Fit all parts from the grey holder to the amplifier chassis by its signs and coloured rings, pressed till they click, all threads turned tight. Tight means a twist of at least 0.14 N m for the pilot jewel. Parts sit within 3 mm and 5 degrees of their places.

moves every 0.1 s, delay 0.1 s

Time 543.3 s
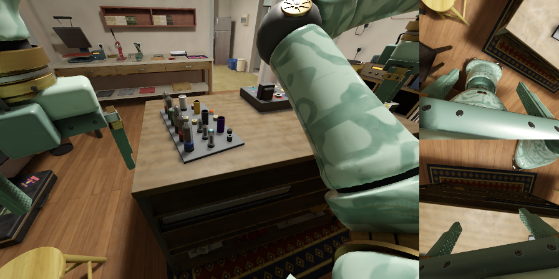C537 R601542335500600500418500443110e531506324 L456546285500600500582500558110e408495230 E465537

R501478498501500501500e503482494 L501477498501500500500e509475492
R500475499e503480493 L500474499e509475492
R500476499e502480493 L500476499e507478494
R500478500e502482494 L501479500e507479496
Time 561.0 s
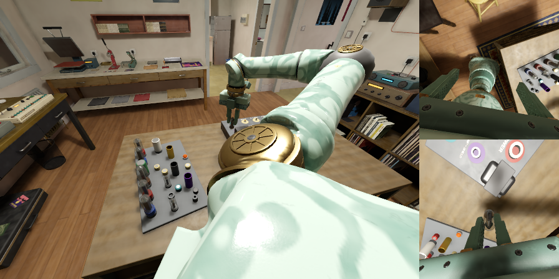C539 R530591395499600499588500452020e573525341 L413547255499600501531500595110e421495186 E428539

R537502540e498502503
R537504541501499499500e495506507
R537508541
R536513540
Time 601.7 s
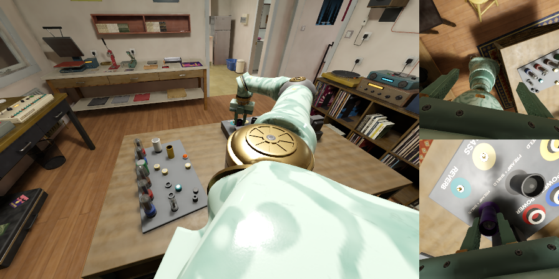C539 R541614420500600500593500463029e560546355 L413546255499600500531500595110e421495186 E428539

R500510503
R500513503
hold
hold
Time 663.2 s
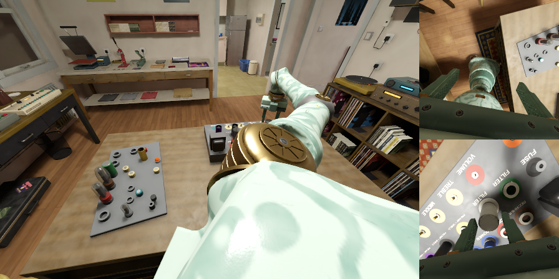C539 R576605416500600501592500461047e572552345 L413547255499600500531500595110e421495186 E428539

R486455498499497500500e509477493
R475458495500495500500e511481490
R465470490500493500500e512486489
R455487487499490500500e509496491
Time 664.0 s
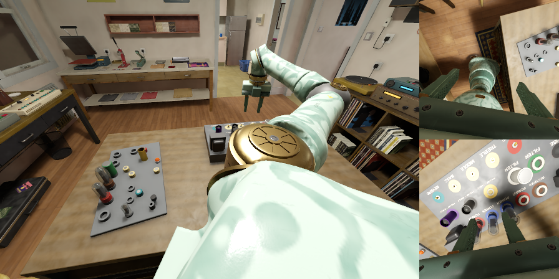C539 R547588406501600500599499484047e575545343 L413547255499600500531500595110e421495186 E428539

R447510484499485501500e495508504
R447510485500484501500
R447510485500483501500
R447510484499483500500
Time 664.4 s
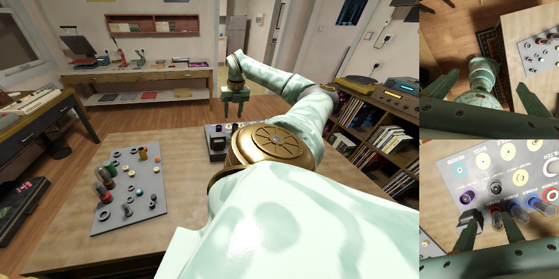C539 R521591398500600501599500511047e569548348 L413546255499600500531500595110e422495186 E428539

R447510484499483500500
R447510485500483501500e480502515
R447510485500483501491e477501516
R448509485499483501500e473498516
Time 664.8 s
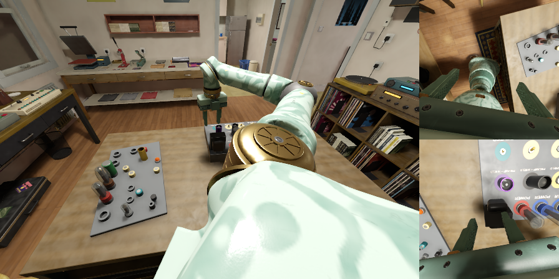C539 R501595392500600500594499533047e562548354 L413547255499600500531500595110e422495186 E428539

R448510485499483500500e470496515
R447510485500482500500
R447510485500483501500
R448511484500483501500
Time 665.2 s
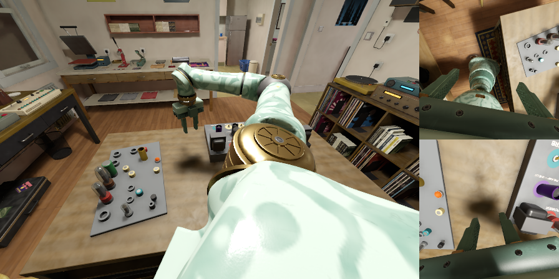C539 R475599383501600500580499559038e543545363 L413546255499600500531500595110e422495186 E428539

R449511485500483501500
R449512485500484501500e457492509
R448513485499485500500e454491505
R448513486500485500500
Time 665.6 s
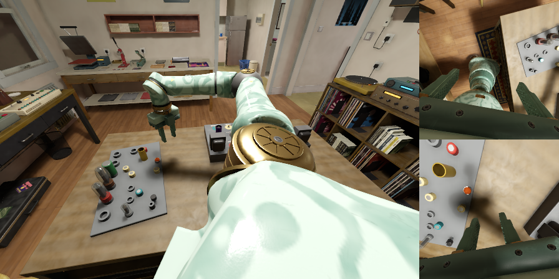C539 R452604376501600500563500577038e522543367 L413547255499600500531500595110e421495186 E428539

R448514485500485501500
R448515485500486501500
R449517486500488501500
R450519486500489501500
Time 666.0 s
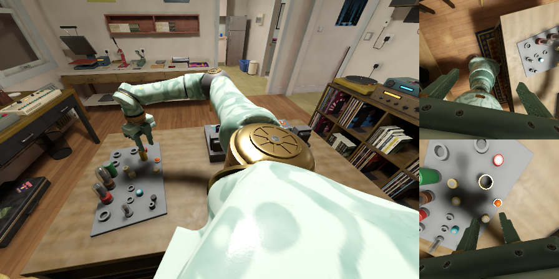C539 R430610369501600500545500589038e500544364 L413547255499600500531500595110e421495186 E428539

R452522487500489501500
R455525488500491501500
R465527491500494501500
R479527496500496501500
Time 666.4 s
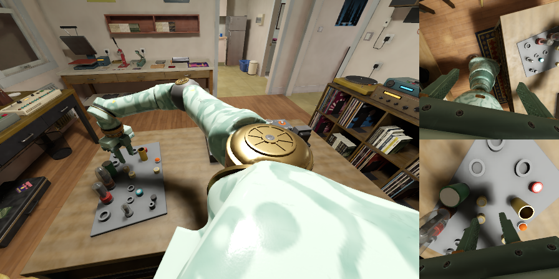C539 R412621363501600500533500594038e481549357 L413547255499600500531500595110e422495186 E428539

R490521500
R495512502
hold
R499502502500500500500
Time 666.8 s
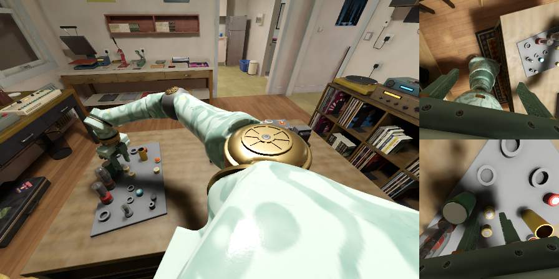C539 R409626362500600500531500595038e477552354 L413547255499600500531500595110e421495186 E428539

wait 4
R498501501
hold
hold
hold
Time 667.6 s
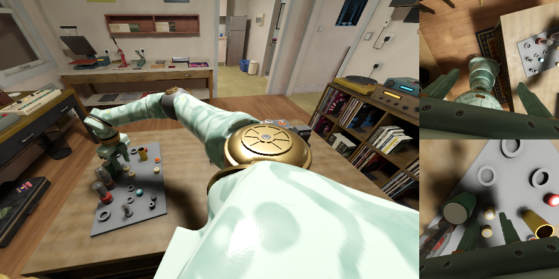C539 R409626362500600500531500595038e477552355 L413547255499600500531500595110e421495186 E428539

R498509502
R498516503
R498518502
R498516502
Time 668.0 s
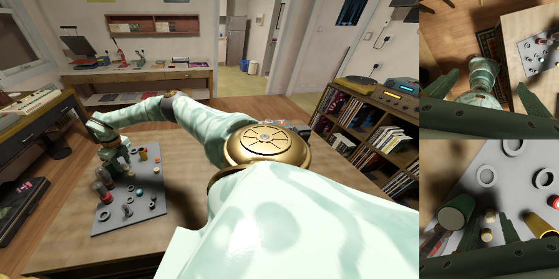C539 R409630362500600500531500595038e477554354 L413547255499600500531500595110e421495186 E428539

R499511502
R499505502
R499503501
hold
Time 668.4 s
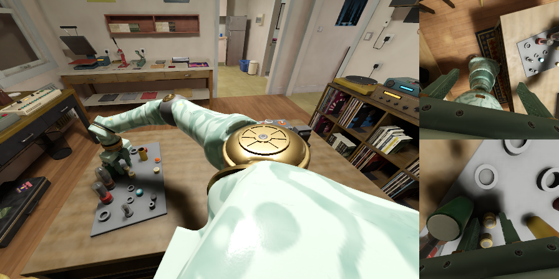C539 R409633362500600500531500595038e476557353 L413547255499600500531500595110e421495186 E428539

hold
R499502502500500500462
hold
hold
hold
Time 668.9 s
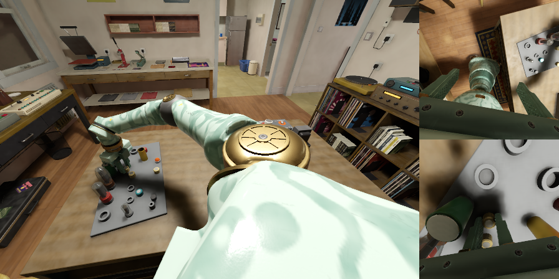C539 R409634362500600500531500595023e476557353 L413547255499600500531500595110e421495186 E428539

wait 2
R500490502
R502477504
R509466508
R518461512
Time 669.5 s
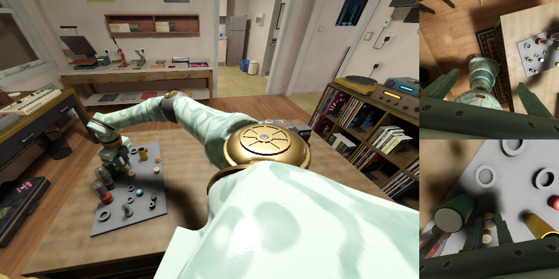C539 R409628363500600500531500595023e478554354 L413547255499600500531500595110e421495186 E428539

R528463518
R536469522
R541476525
R543481526
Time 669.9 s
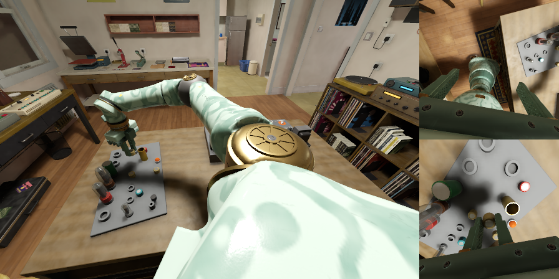C539 R421612369499600500531500595023e491545362 L413547255499600501531500595110e421495186 E428539

R545485527
R546489527500501499500
R546492528
R547494528
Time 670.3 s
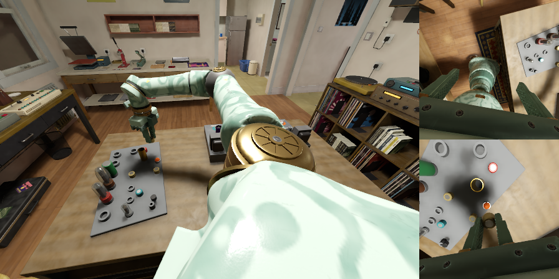C539 R444604381499600500532500595023e516542367 L413547255499600501531500595110e421495186 E428539

R547496528
R546498528
R546499528
R546499528500501499500
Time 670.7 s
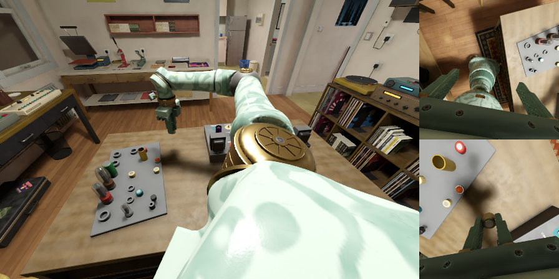C539 R465602393499600500532500595023e532544365 L413547255499600501531500595110e421495186 E428539

R547500528
R546501528
R546502528e526507491
R547502529e523507491
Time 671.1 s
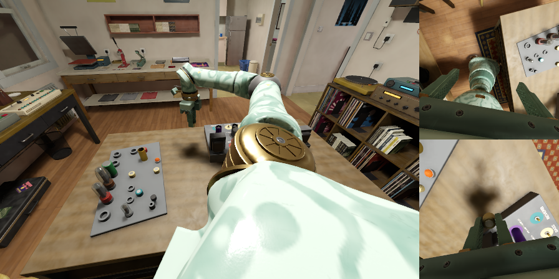C539 R486601404500600500533500594023e544546362 L413547255499600501531500595110e421495186 E428539

R546502528e521507491
R546504528500501500500
R546505528
R545507528
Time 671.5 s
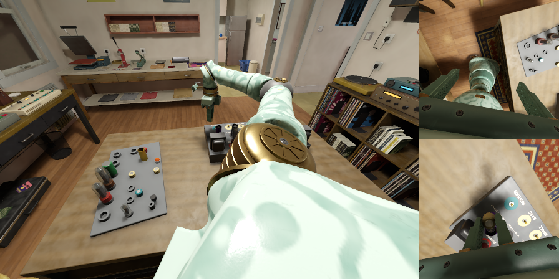C539 R508602416499600500534501594023e550548360 L413547255499600501531500595110e421495186 E428539

R544510527500500499500
R540513525
R529517520
R517518514
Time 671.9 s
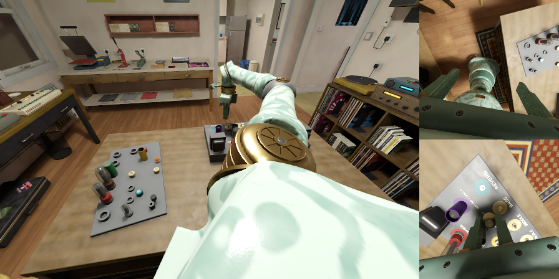C539 R525605425499600499534501594023e550548360 L413547255499600501531500595110e421495186 E428539

R506514508
R501508504
R499504503
hold
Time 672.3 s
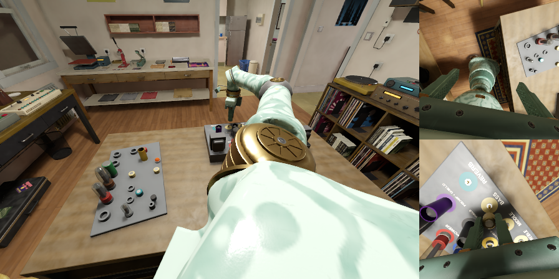C539 R530610428500600500534500594023e548548361 L413547255499600501531500595110e421495186 E428539

R499503503
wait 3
R499503503
hold
R499503503
hold
hold
R496511505
R493518507
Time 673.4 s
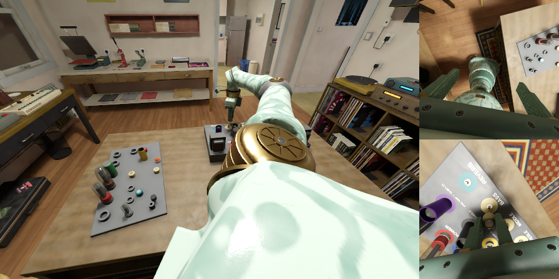C539 R530611428500600500534500594023e547548361 L413547255499600501531500595110e421495186 E428539

R494519506e498506499
R498517504
R499513504
R499509504
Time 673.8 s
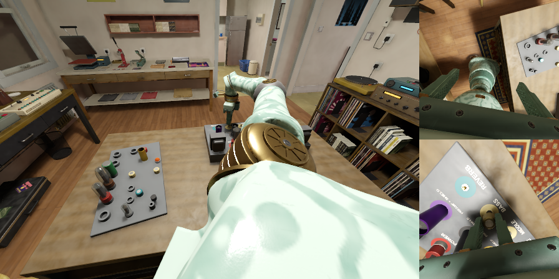C539 R528617429500600500534500594023e545549362 L413547255499600500531500595110e421495186 E428539

R499507504
R499507504
hold
hold
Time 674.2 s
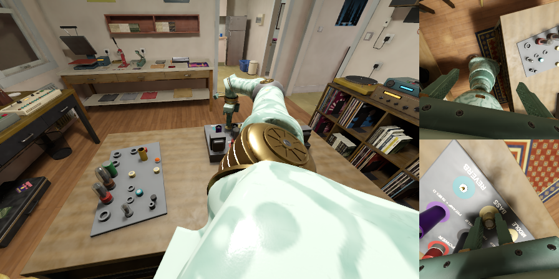C539 R528619429500600500534500594023e544549362 L413547255499600501531500595110e421495186 E428539

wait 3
R499504504
hold
hold
R499507504
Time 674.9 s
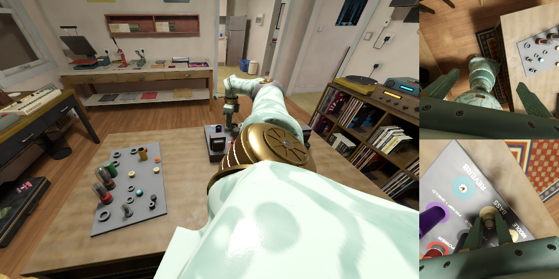C539 R528619429500600500534500594023e544549362 L413547255499600500531500595110e421495186 E428539

R499512504
R499513504
R499513504
R499517504
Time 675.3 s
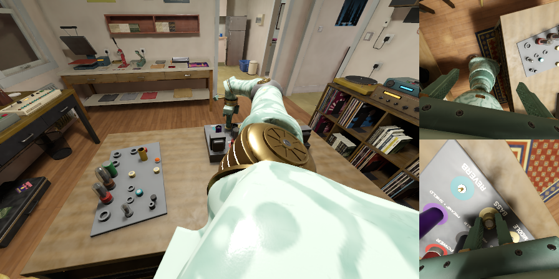C539 R528621429500600501534500594023e542549364 L413547255499600501531500595110e421495187 E428539

R500521504
R500521503
hold
hold
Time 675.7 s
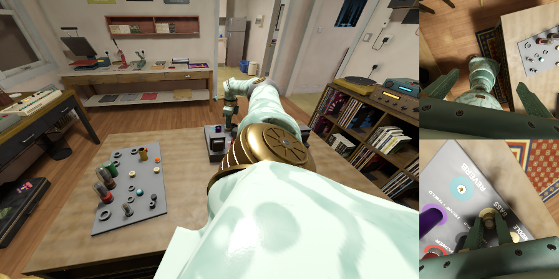C538 R528622431500600501534499594023e540549365 L413547256499600501531499595110e421495188 E428539

hold
R500515503
R500509503e514499497
R499505503e512497496
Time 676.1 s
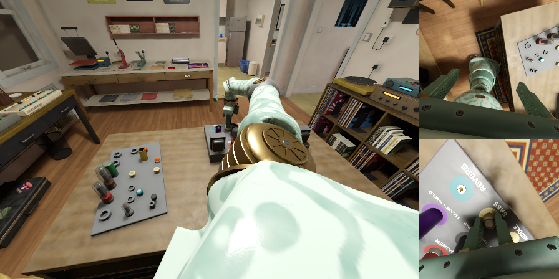C539 R528621430500600501534499594023e541549364 L413547255499600501531499595110e421495187 E428539

R499503503
R499502503
hold
hold
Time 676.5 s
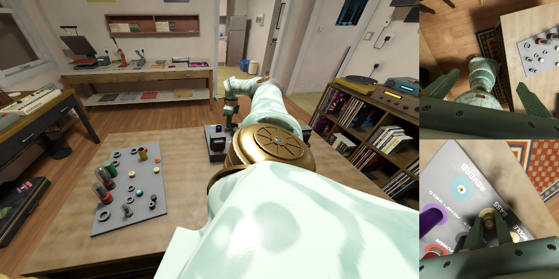C539 R528621429500600500534500594023e543548363 L413547255499600500531500595110e421495186 E428539

R499500503
R499497503
R499494503
R499491503
R499497503
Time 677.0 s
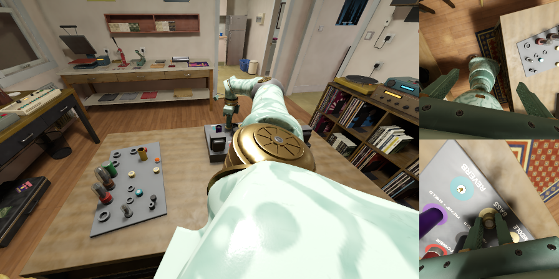C539 R528619429500600500534500594023e544548362 L413547255499600500531500595110e421495186 E428539

R499507504
R499509504
R499508503
hold
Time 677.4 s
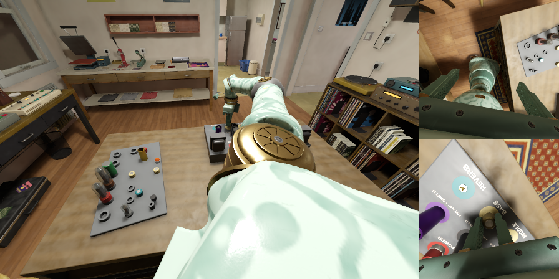C539 R528619429500600500534500594023e543548362 L413547255499600500531500595110e421495186 E428539

hold
hold
R499509504
R499513504
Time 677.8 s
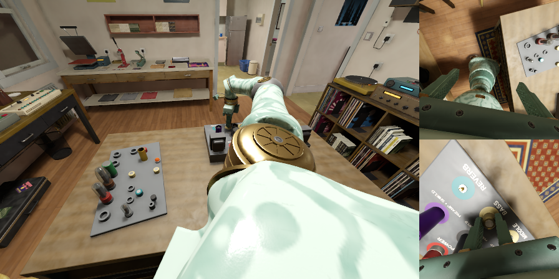C539 R528620429500600500534500594023e543548363 L413547255499600500531500595110e421495186 E428539

R499515504
R500519504
R500524504
R499527503
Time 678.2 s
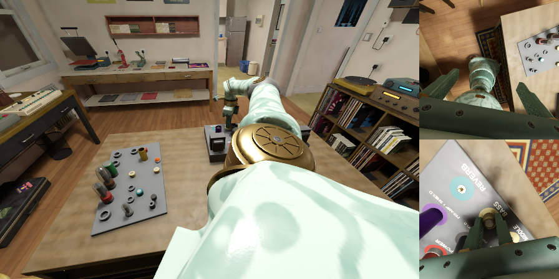C539 R528621430500600501534499594023e540548365 L413547255499600501531499595110e421495187 E428539

R500528503
R499508511499500500500
hold
hold
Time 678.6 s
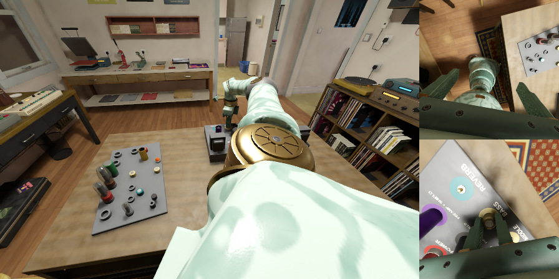C539 R528621430500600500534500594023e539548365 L413547256499600501531499595110e421495187 E428539

R499508510
hold
R499508509
R499507508
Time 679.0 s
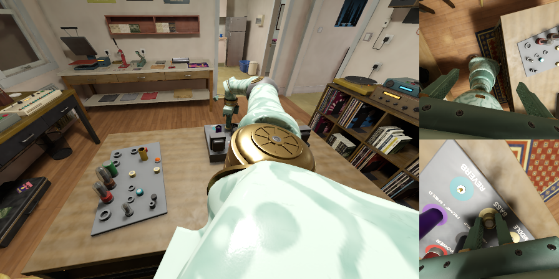C539 R528621430500600500534500594023e540548365 L413547255499600501531499595110e421495187 E428539

R499506508
R499506507
R499505506
hold
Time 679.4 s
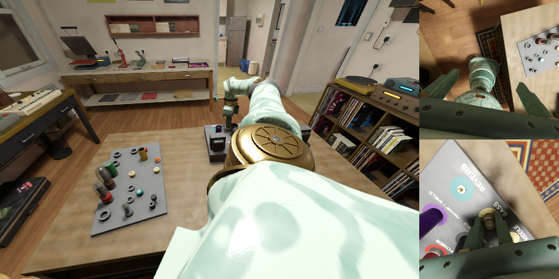C539 R528621430500600500534500594023e542548364 L413547255499600501531500595110e421495187 E428539

R500504505
R500504504
hold
R500506504
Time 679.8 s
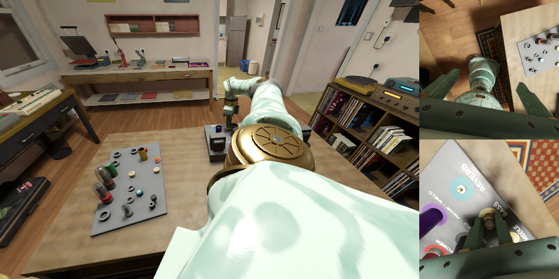C539 R528621429500600501534499594023e543548363 L413547255499600500531500595110e421495186 E428539

R500507504500500500500
R500505504
R500503504
hold
